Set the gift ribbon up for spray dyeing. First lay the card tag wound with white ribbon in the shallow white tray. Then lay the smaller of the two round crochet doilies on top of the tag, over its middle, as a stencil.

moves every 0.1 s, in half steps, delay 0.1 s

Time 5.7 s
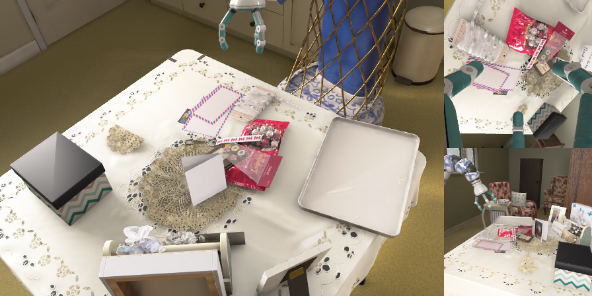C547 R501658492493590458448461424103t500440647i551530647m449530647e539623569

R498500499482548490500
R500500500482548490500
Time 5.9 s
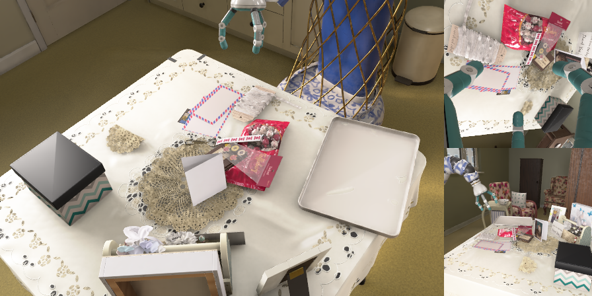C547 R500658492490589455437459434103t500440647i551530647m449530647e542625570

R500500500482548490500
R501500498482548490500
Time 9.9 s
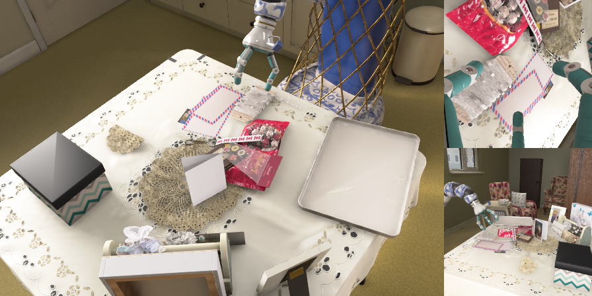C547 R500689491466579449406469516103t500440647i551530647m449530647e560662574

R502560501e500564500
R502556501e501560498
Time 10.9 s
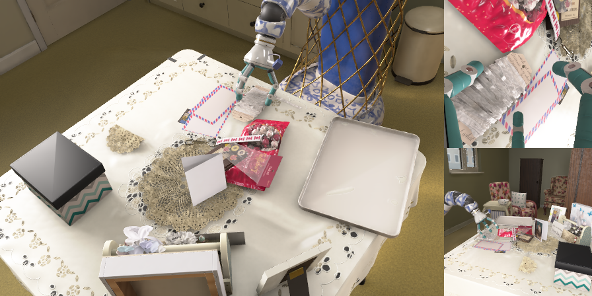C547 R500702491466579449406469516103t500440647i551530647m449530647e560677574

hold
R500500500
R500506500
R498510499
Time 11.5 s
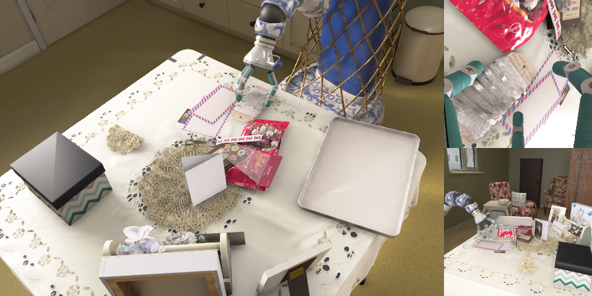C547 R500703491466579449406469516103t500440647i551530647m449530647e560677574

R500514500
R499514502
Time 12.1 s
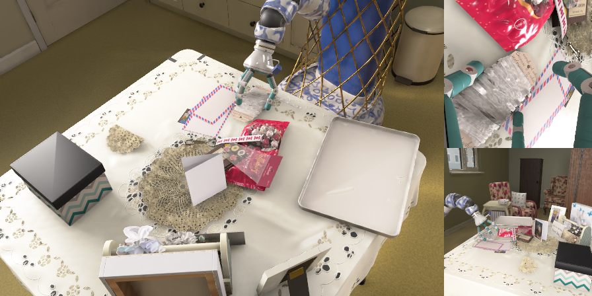C547 R500707491466579449406469515103t500440647i551530647m449530647e560680575

R502498501m499500500
R500498500
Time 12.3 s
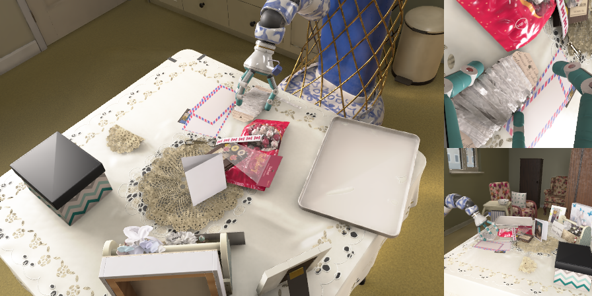C547 R500707491466579449406470516103t500441647i551530647m449531647e560680575

hold
Rm498499500
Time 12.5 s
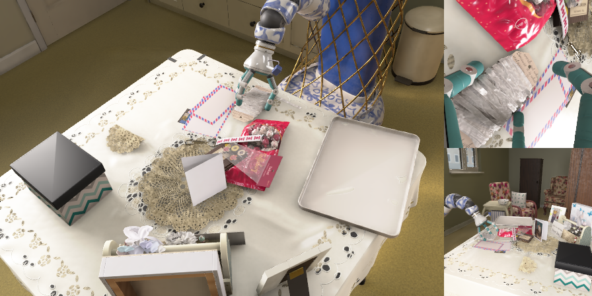C547 R500707491466579449406470516103t500440647i551530647m449531647e559680575

Rt500500499m498499500
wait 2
R502500501
R502502501
Rt500500501
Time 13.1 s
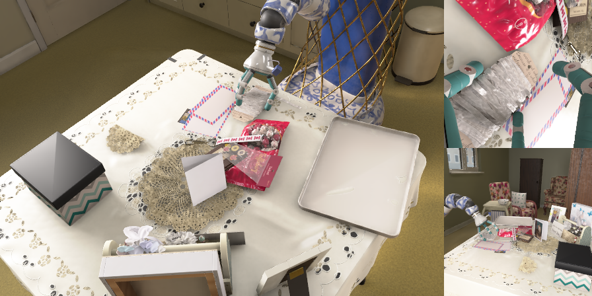C547 R500707491466579449406469515103t500440646i551530647m449530647e560680575

hold
Rm497499500
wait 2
Rt500513501m508495501
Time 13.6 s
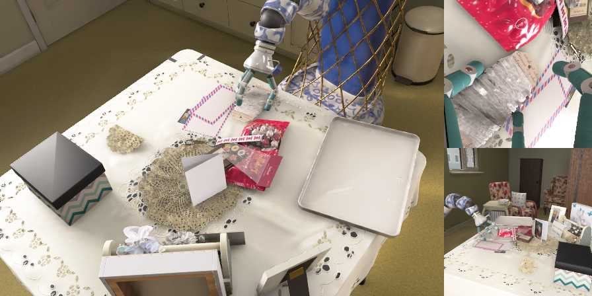C547 R500707491466579449406469515103t500440647i551530647m449530647e560680575

hold
R500502500t500510500m507495500
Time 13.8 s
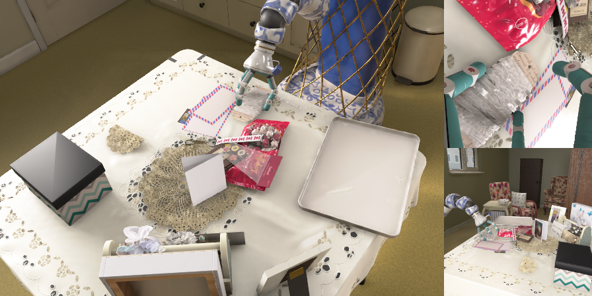C547 R500707491466579449406469515097t500447648i551530647m452529647e559680575

hold
Rm504494500
hold
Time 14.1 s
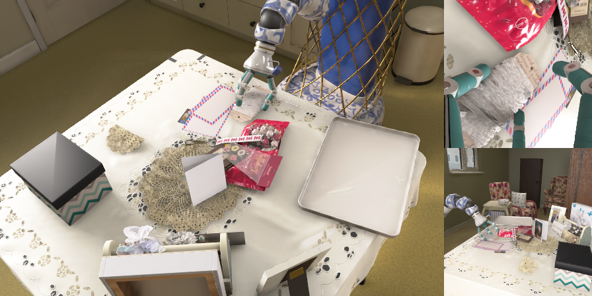C547 R500707491466579449406469515095t500449648i551530647m453530647e559680575

hold
hold
Rm503494500
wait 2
R502482501
R504460500
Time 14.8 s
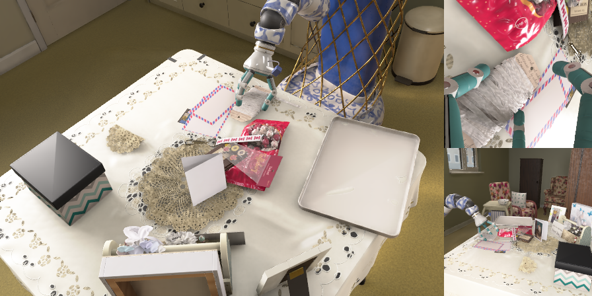C547 R500707491466579449406469515095t500449648i551530647m453530647e559680575

R508428497
R513404490500498500500
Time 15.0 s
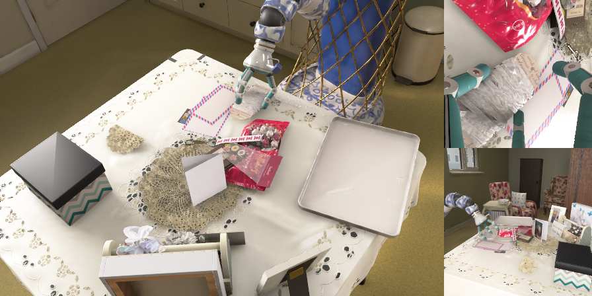C547 R500704491466579449406469516095t500449648i551530647m452529647e559679575

R524386480499494502500
R535374467499488502500
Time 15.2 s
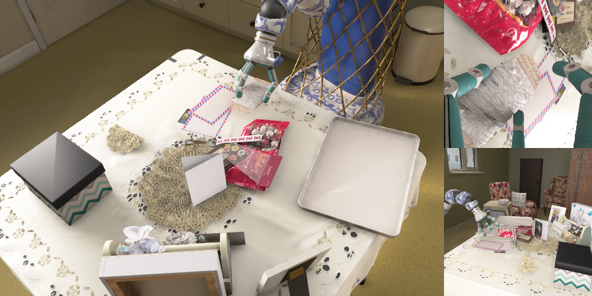C547 R501697490466579449406469515095t500449648i551530647m452529647e560675573

R550380454499484502500
R562390439498482499500
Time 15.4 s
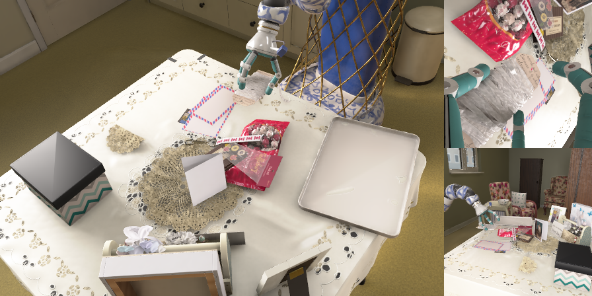C547 R503687487467578447406469512095t500449648i551530647m452529647e559669570

R574406427497480501500
R584424418497480501500
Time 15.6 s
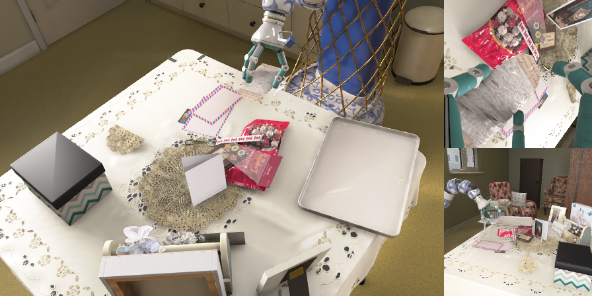C547 R508679482470578446405469508095t500449648i551530647m452529647e558662567

R592442410497478501500
R596460406496478500500
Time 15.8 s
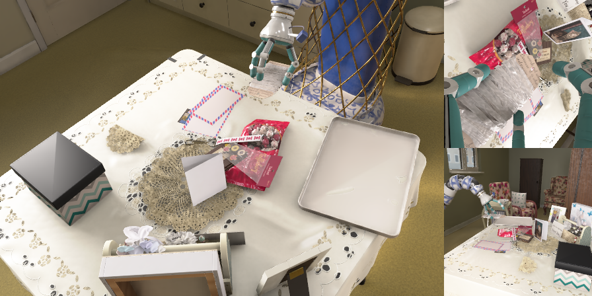C547 R515673475472578444405468503095t500449648i551530647m452529647e557657565

R600472401496476500500
R602482402496476498500
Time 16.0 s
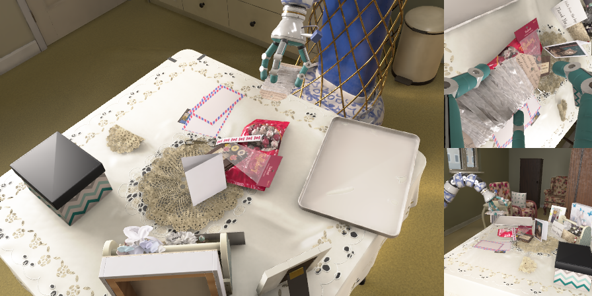C547 R523669468475578442405468497095t500449648i551530647m452529647e555653562

R604490401496476498500
R604498402496476498500
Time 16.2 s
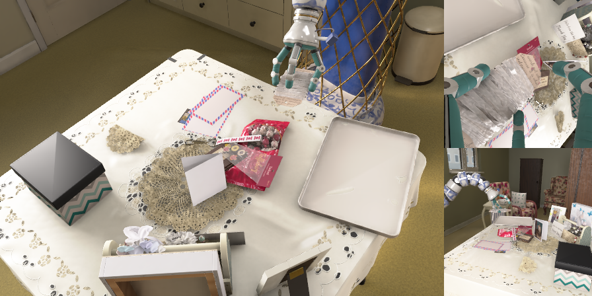C547 R531668459478577440406467492095t500449648i551530647m452529647e553650558

R602506402496478498500
R602514402496478498500
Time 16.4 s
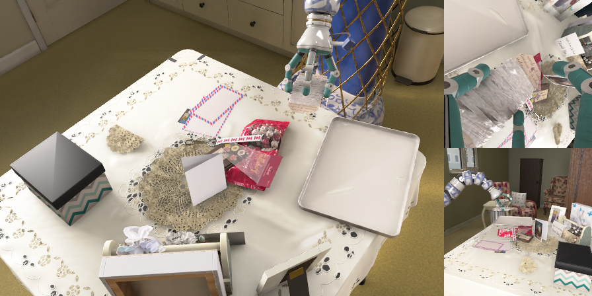C547 R539668452482577439407467486095t500449648i551530647m452529647e551646554

R595518407496480498500
R588522413496480498500
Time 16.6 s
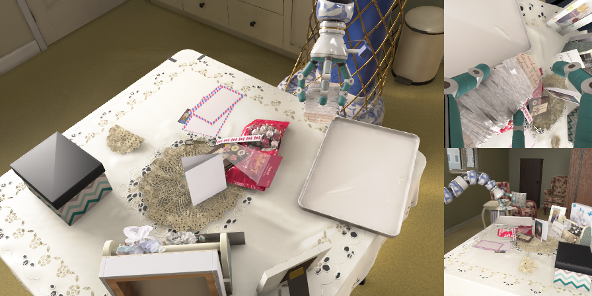C547 R547669444485577438408467481095t500449648i551530647m452529647e550642549

R578520422496484498500
R569522433496486498500
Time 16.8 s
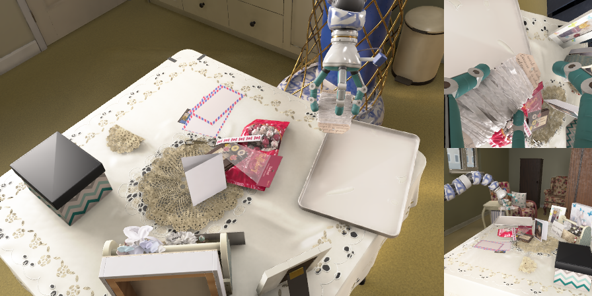C547 R554671437488577437409466477095t500449648i551530647m452529647e550637545

R563520442496488498500
R554520449
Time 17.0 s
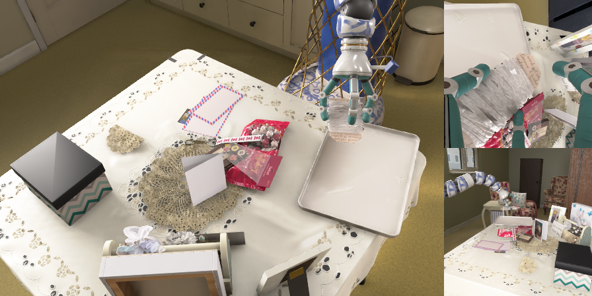C547 R559673431490576436410466474095t500449648i551530647m452529647e551632541

R546518458
R538512466
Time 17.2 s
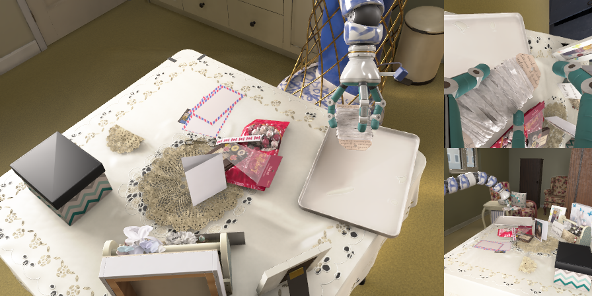C547 R563675427492576436410466472095t500449648i551530647m452529647e554627538

R526506478
R515506489
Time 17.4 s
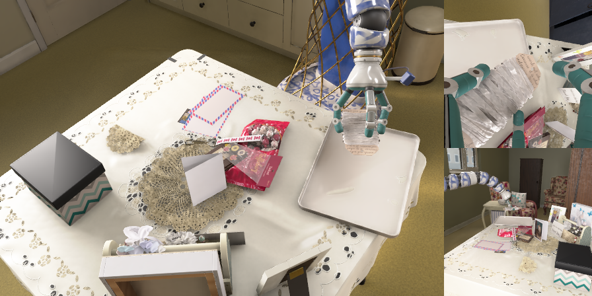C547 R566676424492576436410467472095t500449648i551530647m452529647e558622536

R506498496
hold
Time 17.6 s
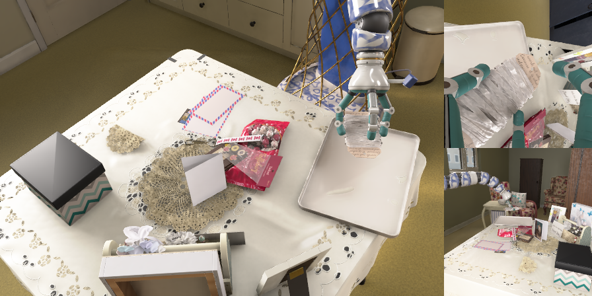C547 R567676423492576435410467472095t500449648i551530647m452529647e560621535

R501498503498500499500
hold
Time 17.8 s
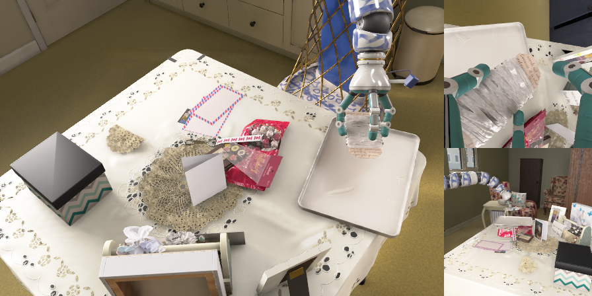C547 R567676423492576435410467472095t500449648i551530647m452529647e561621535

hold
hold
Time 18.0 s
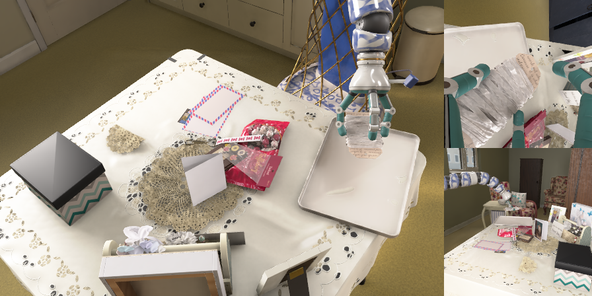C547 R567677423493575435410467472095t500449648i551530647m452529647e560621535

hold
hold
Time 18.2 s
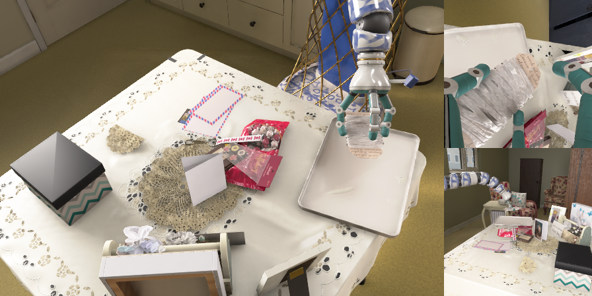C547 R568677423493575435410467472095t500449648i551530647m452529647e560621535

R499500502
R499510502e503512499
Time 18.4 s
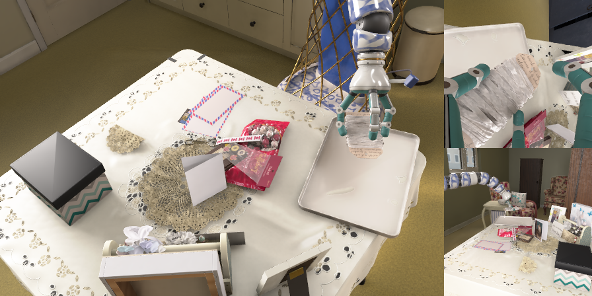C547 R567677423493575435410467472095t500449648i551530647m452529647e560622535

R501526503e500528500
R501544503e503548499
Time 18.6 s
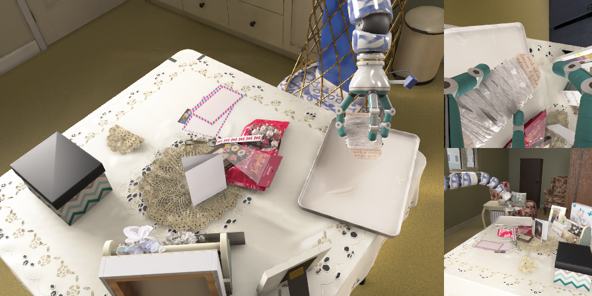C547 R567677423493575435410467472095t500449648i551530647m452529647e560622535

R501558503e500564500
R501572503e500574500
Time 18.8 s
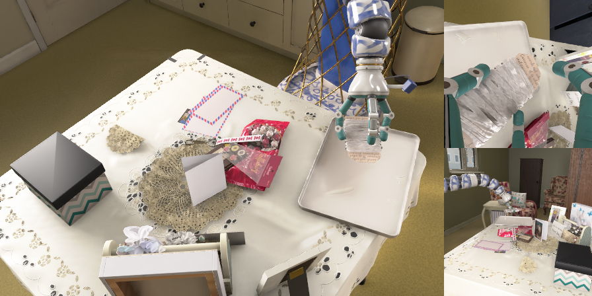C547 R567681423493575435410467472095t500449648i551530647m452529647e560625535

R501574503e500576500
R501570503e500572500
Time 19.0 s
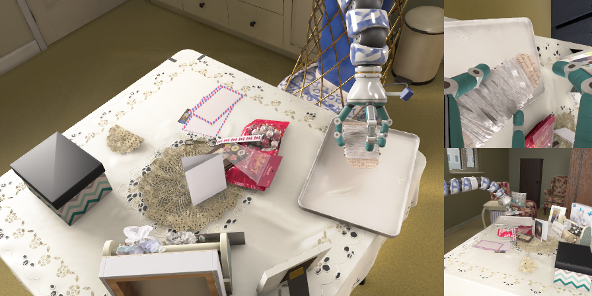C547 R567687423493575435410467472095t500449648i551530647m452529647e560631535

R501564503e500566500
R501560503e500564500
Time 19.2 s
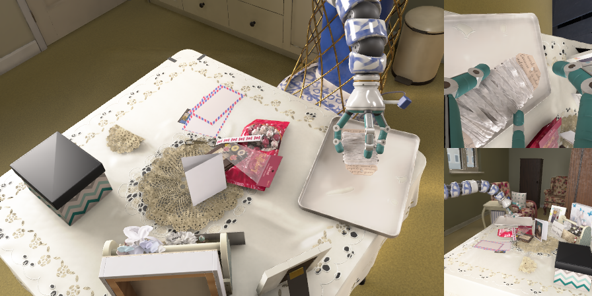C547 R567693423493575435410467472095t500449648i551530647m452529647e560637535

R499560502e500562500
R499556502e500560500
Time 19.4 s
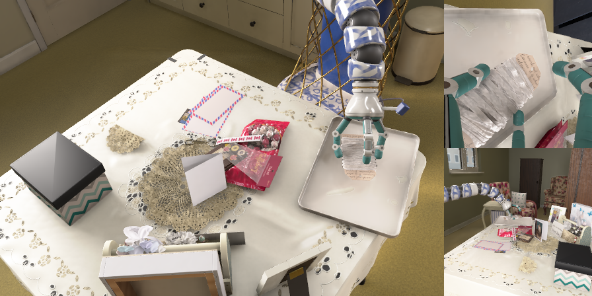C547 R567698423493575435410467472095t500449648i551530647m452529647e560642535

R499546502e503552499
R501530503
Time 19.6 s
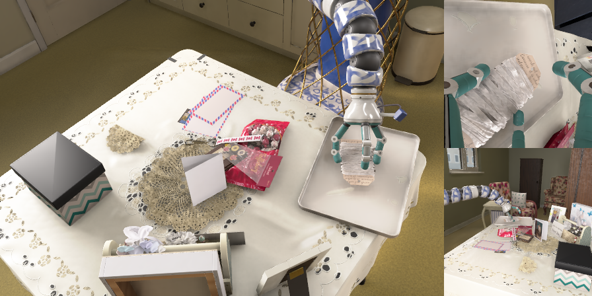C547 R567703423493575435410467472095t500449648i551530647m452529647e560647535

hold
hold
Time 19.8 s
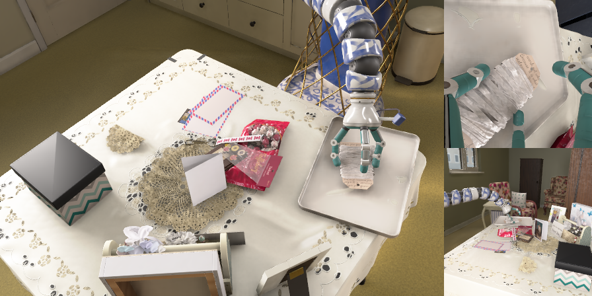C547 R567705423493575435410467472095t500449648i551530647m452529647e560650535

hold
hold
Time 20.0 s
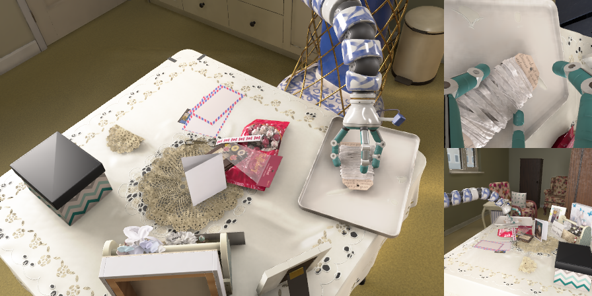C547 R567706423493575435410467472095t500449648i551530647m452529647e560651535

Rt500488499i502501500m494502500e502510496
R501496503t500486498e503520499
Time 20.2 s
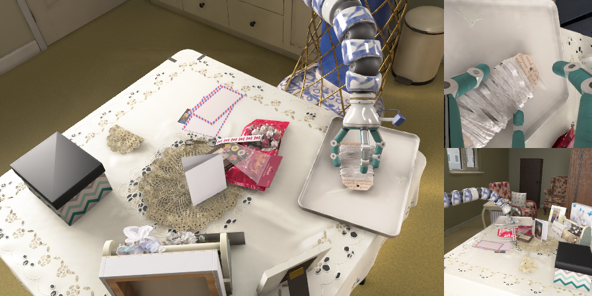C547 R567706423493575435410467472096t500448648i551530647m451529647e560651535

R501494503t500487498m494503499
R501492503t500495499m498501499
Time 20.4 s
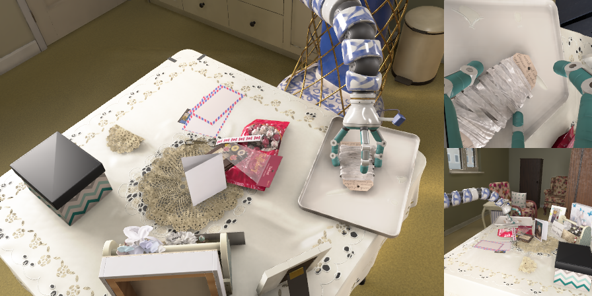C547 R567706423493575435410467472107t500438646i553531647m447530647e560652535

R499490502t500501501
R499486502t500503501e505512498
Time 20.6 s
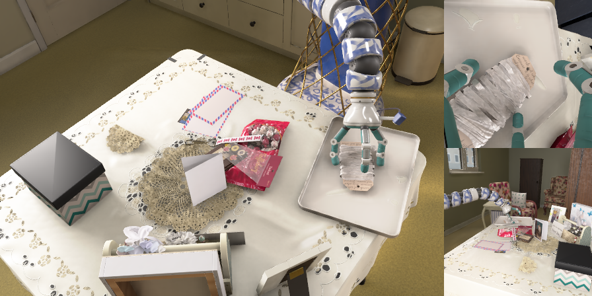C547 R568705423493575434410467472110t500435646i553531647m446531646e560653535

R499478502e510502498
R499470502t500502500
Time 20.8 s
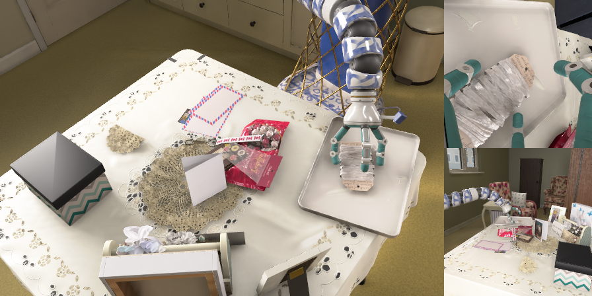C547 R568704423493575434410467472108t500437647i553531647m446531646e560653535

R499460502500500500500
R501458503
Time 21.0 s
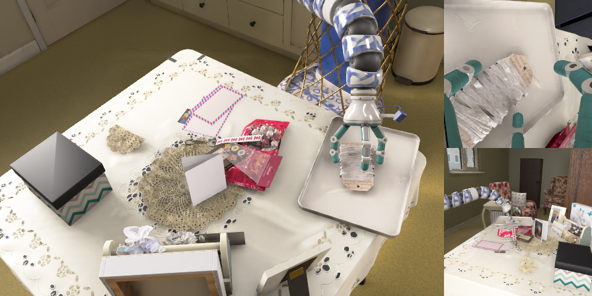C547 R567702423493576435410467472107t500438647i553531647m446531646e561654535

R501468503
hold
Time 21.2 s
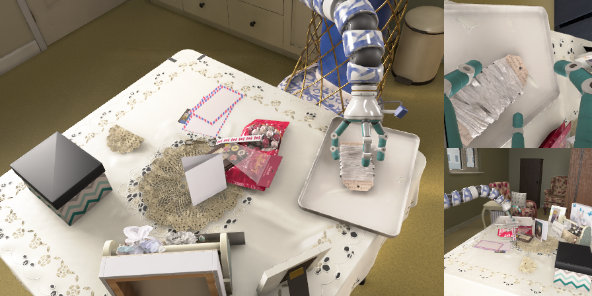C547 R567699423493575435410467472107t500439647i553531647m446531646e561651535

Re505504498
hold
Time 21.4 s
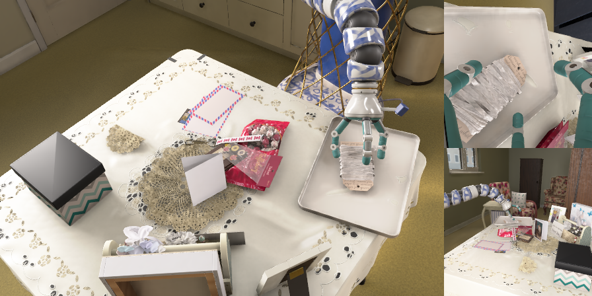C547 R567697423493576435410467471107t500439647i553531647m446531646e561650535

hold
hold
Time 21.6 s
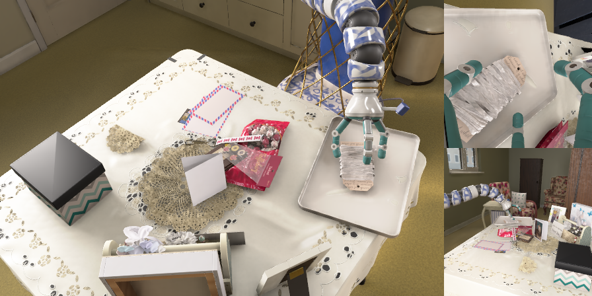C547 R568697423493575435410467471107t500439647i553531647m446531646e562650535

R483492510500502500500t500505500i496497500m506497501
R465482516500504500500t500511500i490494500m511494501
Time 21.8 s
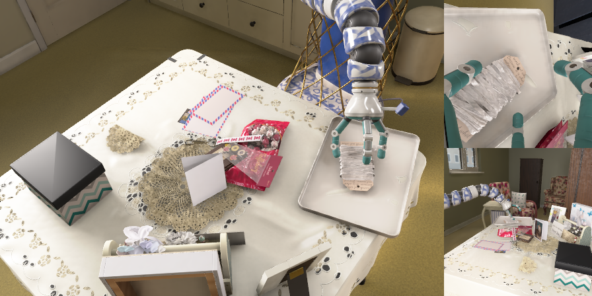C547 R567697423493575435410467472107t500439647i553531647m446531646e562651535

R437474526500506500500t500510500i490494500m511494500
R419466529497508501500t500507500i490494500m510494500
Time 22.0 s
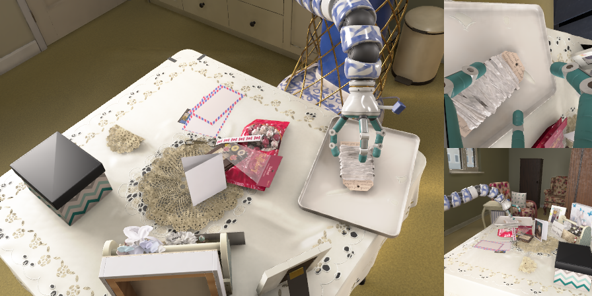C547 R564696424492576435410467472092t500446647i547527647m453527647e561653535

R398466536497510501500t500504500i490494500m510494500
R382466539497512501500t500504500i490494500m510494500
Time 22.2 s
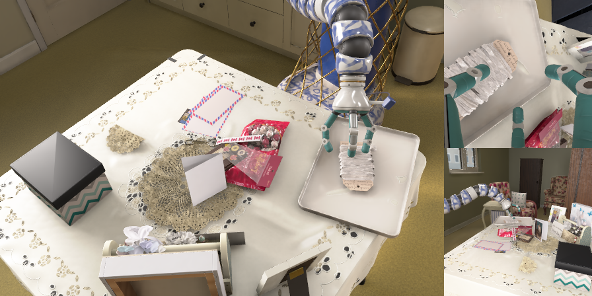C547 R558693426491575435409467475081t500450647i541524647m459524647e557657536

R366466541497514501500t500509500i489494500m511494500
R359472543497516503500t500512500i489494500m511494500
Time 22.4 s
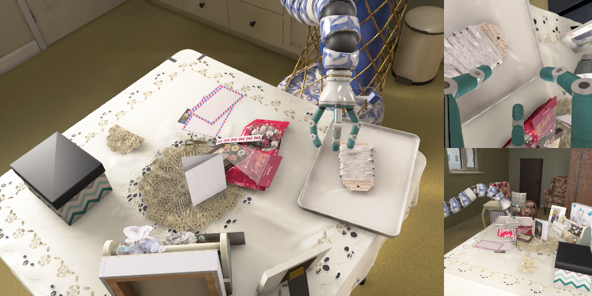C547 R548691429489575434408466478069t500453647i535520647m465520647e553661537

R353478540497518503500t500512500i495497500m505497500
R352476538497518503500t500512500i495497500m505497500
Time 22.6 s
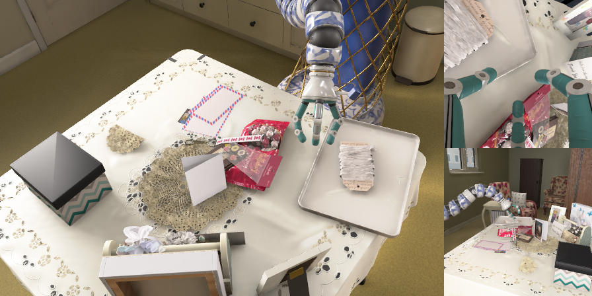C547 R537689433486574434408466482054t500461647i529517647m472517647e548664539

R350484537497518501500t500503499i495497498m505497498
R348488536497518501500t500506498i488493496m512493496
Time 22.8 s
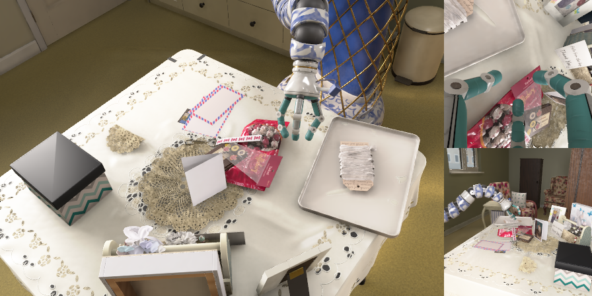C547 R525687436482573434407465487046t500468647i527515647m474515647e542666540

R351490535497518503500t500503499i497498499m503498499
R351492535497518503500t500508498i494497498m506496498
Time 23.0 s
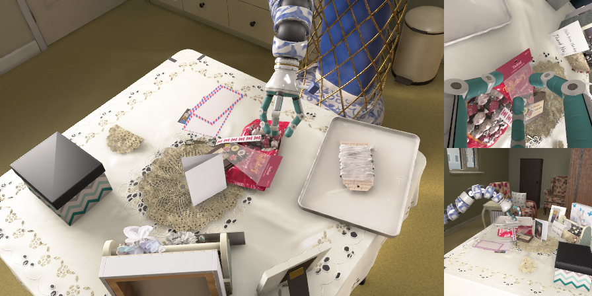C547 R513686438479573435407465491035t500470645i520512645m480512645e536668541

R349492534495520502500t500499500i502501501m497501501
R350494533495520502500t500499502i505503502m494503502
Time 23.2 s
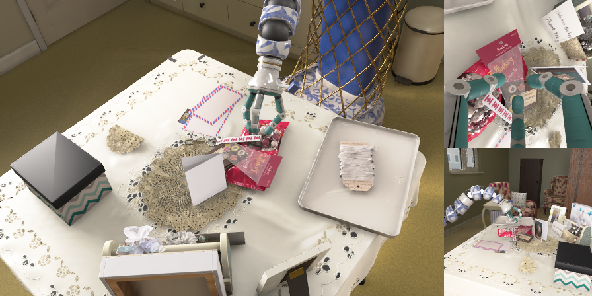C547 R501686441475572435407464496031t500474645i519511644m481511644e530669542

R351496531495520502500
R352500532497518503500
